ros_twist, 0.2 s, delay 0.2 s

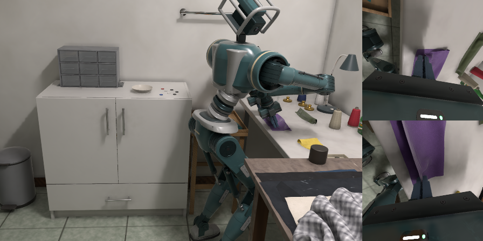R 265 -45 787, 44 -14 -89, 85 -27 46, 3. L 321 155 788, 43 -15 -89, 84 -29 45, 3. Base. Camera -842 -1400 1416, 36 87 -35, 93 -37 4

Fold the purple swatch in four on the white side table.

right_twist: {linear: {x: 0.000, y: 0.000, z: 0.000}, angular: {x: 0.00, y: 0.00, z: 0.00}}
right_gripper: {position: 0.015}
left_twist: {linear: {x: 0.000, y: 0.000, z: 0.000}, angular: {x: 0.00, y: 0.00, z: 0.00}}
left_gripper: {position: 0.016}
cmd_vel: {linear: {x: 0.000, y: 0.000}, angular: {z: 0.00}}
